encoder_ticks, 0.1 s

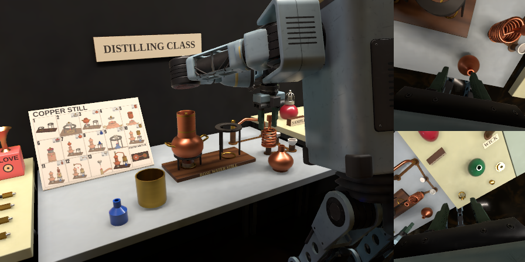R joints 106 38 -70 98 -87 110 -120, 483 -203 1127, 0 0 -100, 0 -100 0, 50. L joints 84 50 -87 139 70 -91 108, 291 182 924, 0 0 -100, 33 -94 0, 50. Torso joints 481. Base. Camera -722 577 1257, 94 -12 -31, -14 -99 -4
3249,2485,1253,3158,1053,3298,679,50,3007,2617,1054,3628,2848,1010,3273,50,481,0,0,2048

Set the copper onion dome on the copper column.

3249,2485,1253,3159,1054,3298,680,50,2971,2530,1024,3600,2793,1009,3339,50,481,0,0,2048
